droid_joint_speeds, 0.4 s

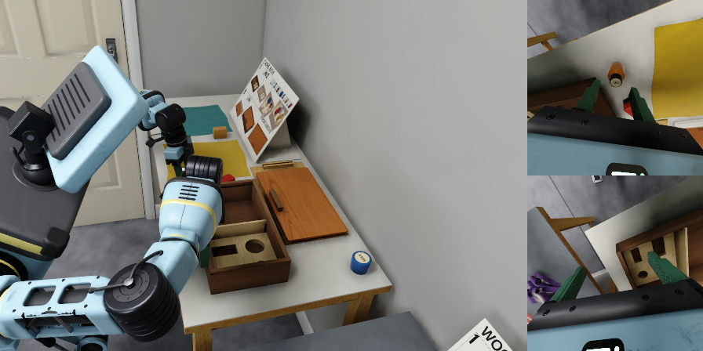R joints 138 18 -86 94 -74 97 -102, 479 -37 188, 0 0 -100, 0 100 0, 110. L joints 134 87 -95 128 91 -84 22, 409 387 86, 19 -7 -98, 34 94 0, 52. Torso joints 342. Base. Camera 493 -782 920, 12 81 -58, 99 -10 7

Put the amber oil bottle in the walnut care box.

[0.00, 0.00, 0.00, 0.00, 0.00, 0.00, 0.00, 0.00, -0.10, 0.00, -0.05, -0.02, -0.06, 0.12, -0.02, 0.53, 0.000, 0.000, 0.000, 0.000]
